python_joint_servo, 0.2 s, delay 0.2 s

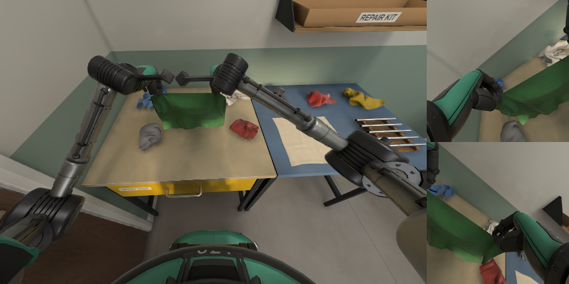R joints 64 24 -59 107 14 -84 59, 579 -9 1004, 34 2 -94, 94 6 35, 0, tips 16 47 122, 23 58 126, 4 55 125, -13 50 121, -27 52 109. L joints 35 30 -20 118 13 -82 32, 577 196 1003, 34 1 -94, -94 -5 -34, 0, tips 16 -47 121, 21 -60 126, 4 -52 124, -12 -50 122, -28 -52 109. Torso joints 255. Base. Head 0 46. Camera 128 0 1300, 61 0 -79, 0 -100 0
right.servo_j([1.121, 0.412, -1.035, 1.869, 0.239, -1.471, 1.027])
right.gripper.move(0.000)
right.move_thumb(0.016, 0.047, 0.122)
right.move_index(0.023, 0.058, 0.126)
right.move_middle(0.004, 0.055, 0.125)
right.move_ring(-0.013, 0.050, 0.121)
right.move_little(-0.027, 0.052, 0.109)
left.servo_j([0.615, 0.518, -0.345, 2.064, 0.225, -1.431, 0.557])
left.gripper.move(0.000)
left.move_thumb(0.016, -0.047, 0.121)
left.move_index(0.021, -0.060, 0.126)
left.move_middle(0.004, -0.052, 0.124)
left.move_ring(-0.012, -0.050, 0.122)
left.move_little(-0.028, -0.052, 0.109)
torso.move(0.255)
base.move(0.000, 0.000, 0.000)
head.move(0.000, 0.803)

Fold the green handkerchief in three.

right.servo_j([1.121, 0.414, -1.034, 1.876, 0.239, -1.476, 1.029])
right.move_thumb(0.019, 0.069, 0.110)
right.move_index(0.020, 0.040, 0.119)
right.move_middle(0.005, 0.047, 0.121)
left.servo_j([0.614, 0.519, -0.345, 2.071, 0.224, -1.435, 0.558])
left.move_thumb(0.019, -0.067, 0.110)
left.move_index(0.020, -0.040, 0.118)
left.move_middle(0.005, -0.046, 0.121)
left.move_ring(-0.012, -0.051, 0.122)
base.move(-0.002, -0.001, 0.000)
